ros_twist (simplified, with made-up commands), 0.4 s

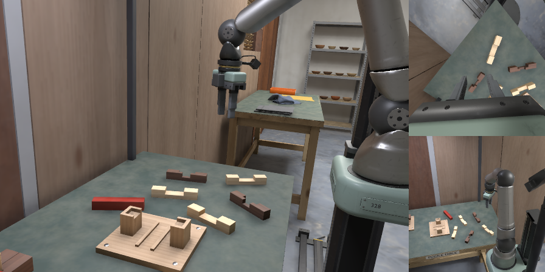R 19 -434 1053, 0 0 -100, 67 74 0, 44. Base. Camera 920 -218 1227, -92 -29 -26, -31 95 6

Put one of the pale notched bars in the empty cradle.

twist: {linear: {x: 0.205, y: -0.085, z: -0.123}, angular: {x: 0.00, y: 0.01, z: -0.71}}
gripper: {position: 0.044}
cmd_vel: {linear: {x: 0.000, y: 0.000}, angular: {z: 0.000}}
